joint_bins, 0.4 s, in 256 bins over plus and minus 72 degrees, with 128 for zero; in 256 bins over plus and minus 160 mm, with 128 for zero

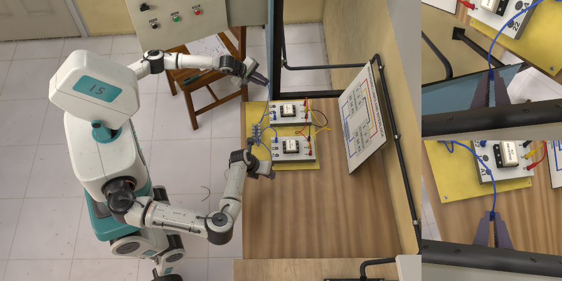R joints 86 37 -103 97 -121 62 19, 586 -157 78, 46 4 -89, 70 -63 34, 10. L joints 68 34 -72 60 -128 50 -44, 746 287 80, 64 -2 -77, -75 -25 -62, 11. Torso joints 360. Base. Camera 252 -933 1708, 9 53 -84, 94 -32 -11

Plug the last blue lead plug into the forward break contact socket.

118 134 136 126 119 98 138 0 118 129 142 131 144 116 147 0 128 128 128 128
